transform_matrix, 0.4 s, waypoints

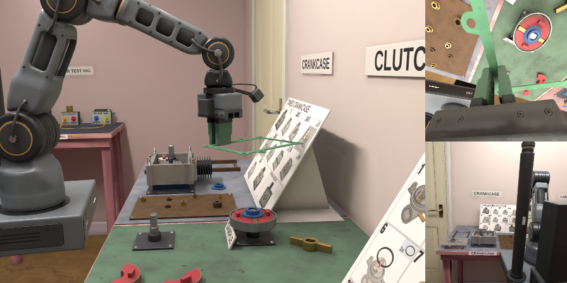R 489 -93 199, 0 -1 -100, 48 -88 1, 11. Base. Camera 315 -974 354, 17 97 -17, 98 -18 -2
matrix: 0.879 0.477 0.003 0.489 0.477 -0.879 -0.009 -0.093 -0.002 0.009 -1.000 0.199; gripper: 0.011
base: 0.000 0.000 0.000

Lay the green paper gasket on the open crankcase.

matrix: 0.639 0.769 -0.001 0.430 0.769 -0.639 0.000 0.041 -0.001 -0.001 -1.000 0.199; gripper: 0.009
